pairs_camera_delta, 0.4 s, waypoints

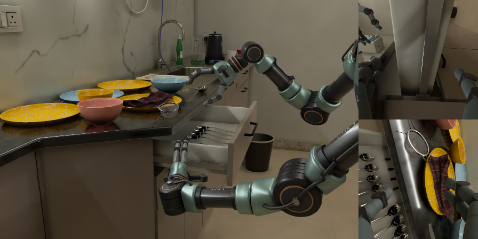R 72 -100 1271, -78 58 22, -56 -81 15, 86, tips 0 -52 145, 12 51 147, -12 51 147. L 10 139 1122, 10 -27 96, 0 96 27, 120, tips 0 69 145, 12 -68 147, -12 -68 147. Camera 470, -1 -96 -27

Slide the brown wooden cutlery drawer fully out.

R: position x=-26 y=+4 z=-22 rotation rx=-21.1 ry=+11.5 rz=-9.9 grip=+1 thumb thumb_x=+0 thumb_y=+0 thumb_z=+0 index index_x=+0 index_y=+0 index_z=+0 middle middle_x=+0 middle_y=+0 middle_z=+0 | L: position x=+0 y=+0 z=+0 grip=+1 index index_x=+0 index_y=-1 index_z=+0 middle middle_x=+0 middle_y=-1 middle_z=+0
